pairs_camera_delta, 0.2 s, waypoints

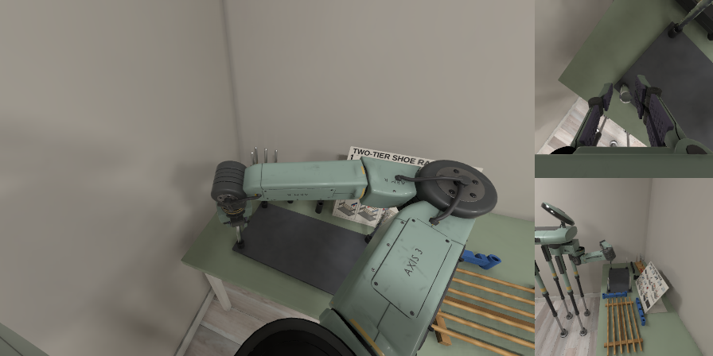R -99 137 565, -11 51 85, 95 -20 24, 36. Base. Camera 624, 0 -77 -64

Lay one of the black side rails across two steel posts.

position x=+0 y=+1 z=+1 rotation rx=-0.3 ry=+0.1 rz=-0.1 | base forward=+0 left=+0 turn_left=+0.0
